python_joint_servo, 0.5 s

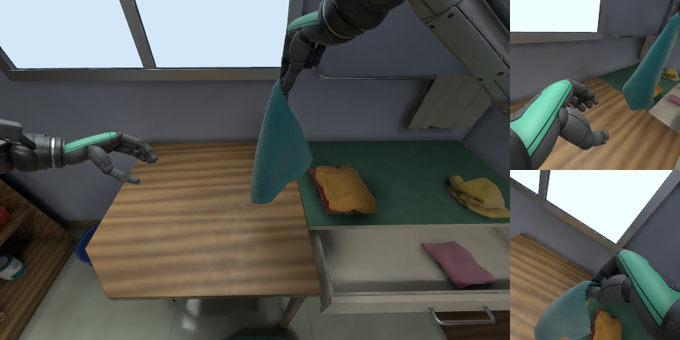R joints 82 39 -51 116 56 -90 60, 497 -56 1221, 17 22 -96, 97 11 20, 0, tips 16 38 125, 16 54 126, 6 45 63, -10 43 56, -22 42 51. L joints 54 89 -63 107 147 -40 -24, 444 255 1051, -11 -71 -70, -93 32 -17, 50, tips 15 -14 124, 21 -79 125, 4 -80 125, -13 -80 122, -28 -81 110. Torso joints 315. Base. Head 0 41. Camera 109 0 1374, 71 0 -70, 0 -100 0
right.servo_j([1.424, 0.676, -0.889, 2.023, 0.977, -1.564, 1.050])
right.gripper.move(0.000)
right.move_thumb(0.016, 0.038, 0.125)
right.move_index(0.016, 0.054, 0.126)
right.move_middle(0.006, 0.045, 0.063)
right.move_ring(-0.010, 0.043, 0.056)
right.move_little(-0.022, 0.042, 0.051)
left.servo_j([0.944, 1.547, -1.101, 1.875, 2.567, -0.695, -0.415])
left.gripper.move(0.050)
left.move_thumb(0.015, -0.014, 0.124)
left.move_index(0.021, -0.079, 0.125)
left.move_middle(0.004, -0.080, 0.125)
left.move_ring(-0.013, -0.080, 0.122)
left.move_little(-0.028, -0.081, 0.110)
torso.move(0.315)
base.move(0.000, 0.000, 0.000)
head.move(-0.001, 0.720)

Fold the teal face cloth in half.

right.move_thumb(0.020, 0.078, 0.104)
right.move_index(0.025, 0.015, 0.104)
right.move_middle(0.006, 0.045, 0.062)
left.move_thumb(0.015, -0.015, 0.124)
left.move_little(-0.028, -0.081, 0.109)
head.move(-0.002, 0.720)
